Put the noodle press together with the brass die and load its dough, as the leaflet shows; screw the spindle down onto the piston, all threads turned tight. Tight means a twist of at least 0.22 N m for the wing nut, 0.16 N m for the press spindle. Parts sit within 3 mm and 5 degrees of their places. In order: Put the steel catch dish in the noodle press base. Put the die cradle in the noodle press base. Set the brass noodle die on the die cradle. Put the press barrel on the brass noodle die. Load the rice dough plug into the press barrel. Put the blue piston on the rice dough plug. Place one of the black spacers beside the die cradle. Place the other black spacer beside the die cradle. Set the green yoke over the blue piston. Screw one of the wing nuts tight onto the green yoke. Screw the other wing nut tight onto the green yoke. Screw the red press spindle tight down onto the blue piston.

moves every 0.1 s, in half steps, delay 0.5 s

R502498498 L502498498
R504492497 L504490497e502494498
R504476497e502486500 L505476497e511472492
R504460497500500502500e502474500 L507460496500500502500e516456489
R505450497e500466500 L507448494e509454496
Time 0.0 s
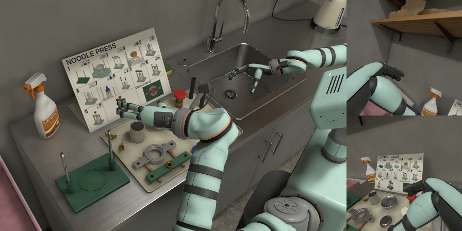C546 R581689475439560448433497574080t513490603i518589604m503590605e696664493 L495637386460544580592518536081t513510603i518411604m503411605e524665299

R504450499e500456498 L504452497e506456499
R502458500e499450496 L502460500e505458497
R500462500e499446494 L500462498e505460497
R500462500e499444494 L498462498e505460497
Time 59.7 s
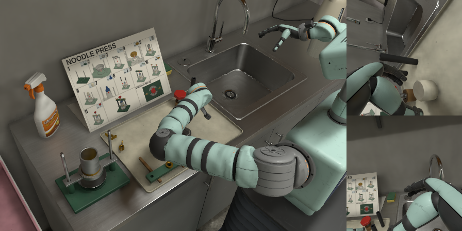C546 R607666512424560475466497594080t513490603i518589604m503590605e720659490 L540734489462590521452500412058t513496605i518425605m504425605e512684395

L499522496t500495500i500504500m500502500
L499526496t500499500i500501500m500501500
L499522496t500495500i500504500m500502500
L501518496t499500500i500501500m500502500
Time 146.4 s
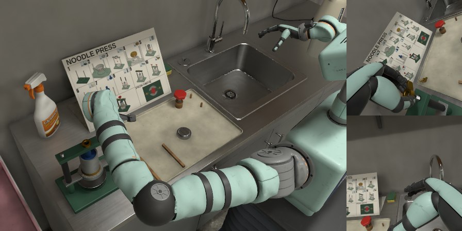C546 R607666512424560475466497594080t513490603i518589604m503590605e720659490 L469690417500600500516500401014t513474604i518449605m504446605e506652331

L502506498
L502508500
L502508500t502491498
L502506498500506500500
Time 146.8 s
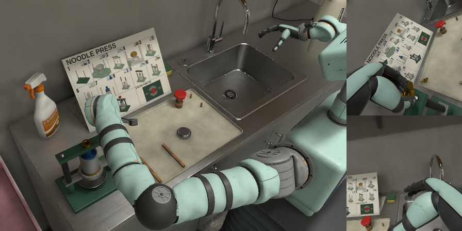C546 R607666512424560475466497594080t513490603i518589604m503590605e720659490 L470692417498600503516503401014t513474604i518449605m504446605e507652329

L501502496500540500500
L501500496500568500500
L502500498500550500500
hold
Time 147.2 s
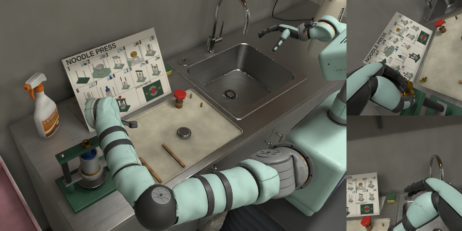C546 R607666512424560475466497594080t513490603i518589604m503590605e720659490 L469695417499600503516503401014t513474604i518449605m504446605e507653329

Lt498491497
hold
Lt499494498i500504499m500503499
L501492504502500498500t500498500i500501500m500501500
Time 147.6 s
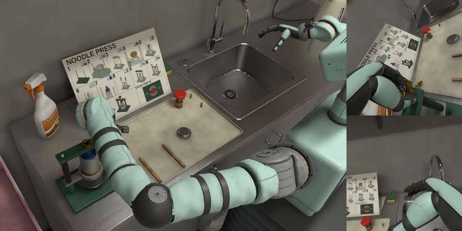C546 R607666512424560475466497594080t513490603i518589604m503590605e720659490 L469695417500600503485503401013t514473604i518448605m504447605e504657334

L498484511504500497500t501500500i500499500m500499500
L491482518508496498500t501500500i500498500
L484488522512492498500t500499499i500497500m500497500
L479492529512488498500t499497499i500497500m500497500
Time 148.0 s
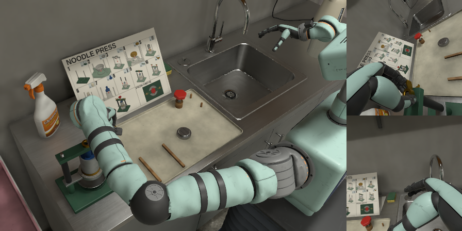C546 R607666512424560475466497594080t513490603i518589604m503590605e720659490 L469695417500600503481503402013t514473604i518448605m504447605e504658334

L479494535510486500500t496498499i500494500m500494500e492500520
L488500541504484501500t496504499i500488500m500489500e495500517
L503500542502484502500t496507498i500487500m500488500e495502515
L519494535502484502500t497507498
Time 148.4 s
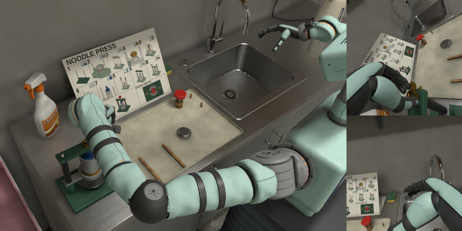C546 R607666511424560475466497594080t513490603i518589604m503590605e720659490 L468693419501600506483506402020t516480605i518448605m504446605e504658336

L535496521502484500500t499505499
L543494499500484500500
L540496484500484500500
L528498470502484500500t503500501
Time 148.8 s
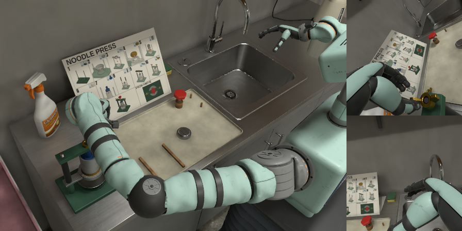C546 R607666511424560475466497594080t513490603i518589604m503590605e720660490 L464693425501599512493512401032t514485605i518441605m504440605e502659340

L517498462502484500500t504500501
L497498458500486500500t504501501
L479498459500486500500t503502501
L466498472500484500500
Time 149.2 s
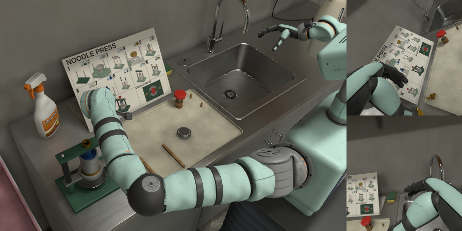C546 R607666512424560475466497594080t513490603i518589604m503590605e720659490 L470693431499599512505512401048t509492603i518432605m504432605e503657338

L458498486500484500500
L459498500500484500500
L464498512500484500500t497500500
L472498524500486500500t496499500
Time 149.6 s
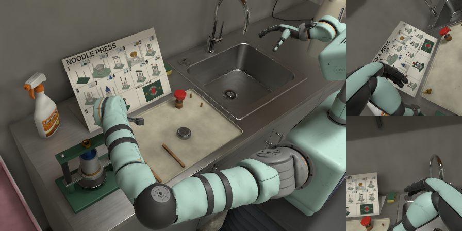C546 R607666512424560475466497594080t513490603i518589604m503590605e720659490 L472693422497599513518513402045t514489604i518432605m504431605e508652327

L483498534500486502500t495497500
L499496537500484502500
L516496536500484502500t498494500
L532496524500484502500t500494500
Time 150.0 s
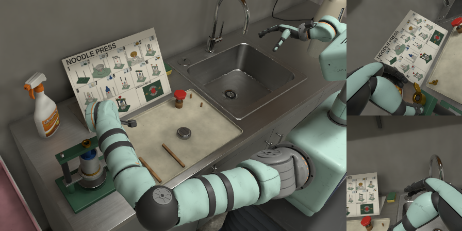C546 R607666512424560475466497594080t513490603i518589604m503590605e720659490 L465693420497599513529513405048t517492605i518432605m504431605e507653329

L542496508500484500500t502494500
L543496489500486500500
L536498474500486500500t504498500
L521498461500484500500t504501500
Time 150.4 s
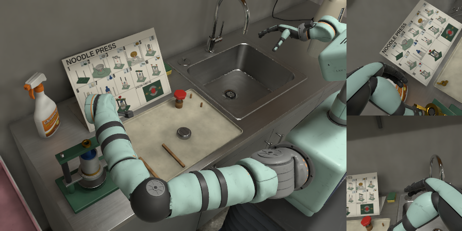C546 R607666512424560475466497594080t513490603i518589604m503590605e720659490 L461693428495599512541513410050t510494605i518432605m504431605e504654336

L503498454500484500500t504503500
L485498458500484500500t503505500
L472498465500484500500t501506500
L465498477500486500500t499506500
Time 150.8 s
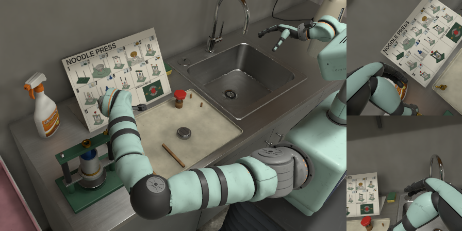C546 R607666512424560475466497594080t513490603i518589604m503590605e720659490 L469693428493599511551513415042t510486604i518432605m504431605e506651332

L459500490500486500500t497505500
L460500506500484500500t495503500
L467498519500484500500t495500500
L480496531500484502500t495497500
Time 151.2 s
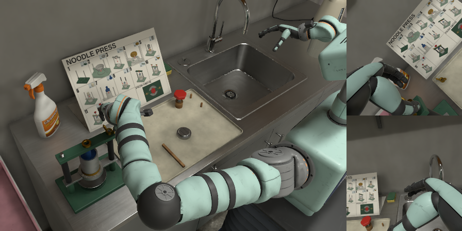C546 R607666512424560475466497594080t513490603i518589604m503590605e720659490 L469693421492599510560513421042t515486604i518432605m504431605e508649327

L493496536500484502500t497495500
L513496534500486502500t499494500e488498533
L528496529500486502500t501494500e493494524
L542496514500484500500t503494500e496500511
